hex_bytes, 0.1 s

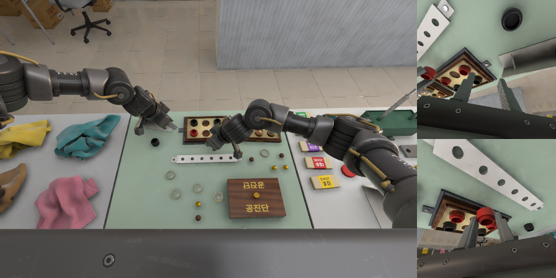R 11 661 406, -38 86 33, -65 0 -76, 34. L -156 627 471, 31 91 29, -67 0 74, 46. Base. Head 0 58. Camera 721, 0 85 53, 100 0 0

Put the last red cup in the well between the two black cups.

74074486A7EF7FC7D7B7D8FF83E7C57F48437DB94E800800800800800
